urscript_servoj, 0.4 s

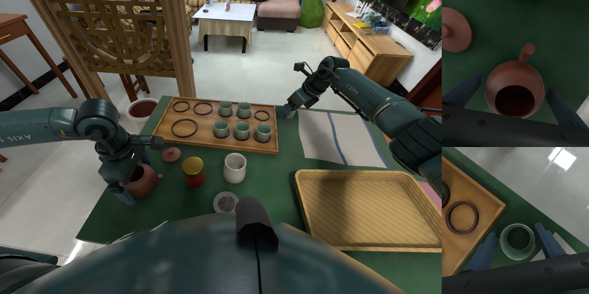R joints 74 18 -68 39 -100 68 -34, 686 -164 25, 27 31 -91, 76 -65 0, 64. L joints 80 72 -94 133 -102 82 -23, 316 264 33, -1 0 -100, -100 -8 1, 110. Torso joints 285. Base. Head 8 50. Camera 106 11 459, 64 9 -76, 14 -99 0
servoj([1.2853, 0.3100, -1.1852, 0.6788, -1.7376, 1.1817, -0.5956]) # right
rq_move(106) # right
servoj([1.3879, 1.2515, -1.6481, 2.3216, -1.7755, 1.4341, -0.4045]) # left
rq_move(0) # left
set_torso([0.285])
set_base([0.000, 0.000, 0.0000])
set_head([0.1400, 0.8709])

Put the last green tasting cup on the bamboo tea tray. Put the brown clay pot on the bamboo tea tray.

rq_move(116) # right
rq_move(10) # left
set_head([0.1391, 0.8681])
